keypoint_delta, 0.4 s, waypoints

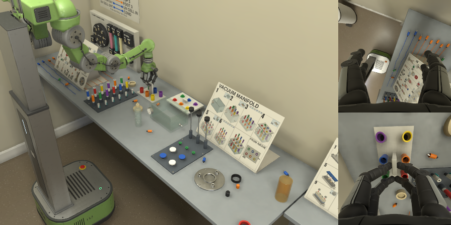R -126 1121 1920, 1 100 0, -77 0 -64, 6, tips 18 -11 147, 18 11 147, -18 6 146, -18 -6 146. L -981 919 2233, 0 100 -1, 54 0 84, 126, tips 18 74 147, 18 -74 147, -18 -74 147, -18 74 147. Base. Camera 1204, 0 58 82, 100 0 0

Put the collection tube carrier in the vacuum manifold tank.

R501481499494501497504501505t500527484i500460474m500465475r500535475 L500500500500500500500500500 B500500500
